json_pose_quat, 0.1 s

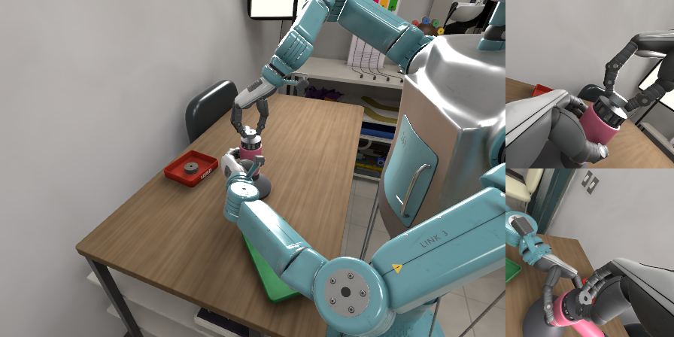R 514 -91 197, 0 0 -100, 96 28 0, 20, tips 15 26 124, 24 62 125, 6 61 125. L 513 -93 117, -42 -88 -22, -90 43 0, 52, tips 15 -12 124, 21 -79 126, 4 -79 126. Base. Camera 425 541 541, 10 -80 -59, -99 -13 0
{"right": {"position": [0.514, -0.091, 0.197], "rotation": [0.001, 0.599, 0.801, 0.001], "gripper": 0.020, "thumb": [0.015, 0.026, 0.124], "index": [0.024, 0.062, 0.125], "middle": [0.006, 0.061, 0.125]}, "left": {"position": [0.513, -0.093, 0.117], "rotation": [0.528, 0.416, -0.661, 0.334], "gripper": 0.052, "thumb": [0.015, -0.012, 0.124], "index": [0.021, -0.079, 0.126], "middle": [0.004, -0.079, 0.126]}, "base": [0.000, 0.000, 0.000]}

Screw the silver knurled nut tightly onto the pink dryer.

{"right": {"position": [0.514, -0.091, 0.196], "rotation": [-0.002, 0.767, 0.642, -0.002], "gripper": 0.006, "thumb": [0.016, 0.039, 0.121], "index": [0.023, 0.057, 0.124], "middle": [0.006, 0.054, 0.122]}, "left": {"position": [0.515, -0.092, 0.117], "rotation": [0.527, 0.417, -0.660, 0.335], "gripper": 0.037, "thumb": [0.017, -0.049, 0.114], "index": [0.020, -0.054, 0.120], "middle": [0.004, -0.065, 0.122]}}
